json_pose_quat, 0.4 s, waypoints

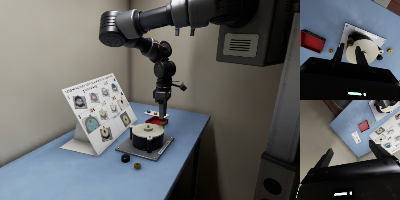R 456 -22 488, 0 0 -100, 0 100 0, 110. L 335 237 130, 0 0 -100, -52 85 0, 35. Base. Camera -319 885 479, 72 -63 -29, -65 -76 2
{"right": {"position": [0.456, -0.022, 0.488], "rotation": [0.000, 0.000, -1.000, 0.000], "gripper": 0.110}, "left": {"position": [0.335, 0.237, 0.130], "rotation": [0.001, -0.272, 0.962, 0.000], "gripper": 0.035}, "base": [0.000, 0.000, 0.000]}

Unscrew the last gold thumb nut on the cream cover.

{"right": {"rotation": [0.000, 0.001, -1.000, 0.000]}, "left": {"position": [0.334, 0.237, 0.091], "rotation": [0.002, -0.247, 0.969, -0.001]}}
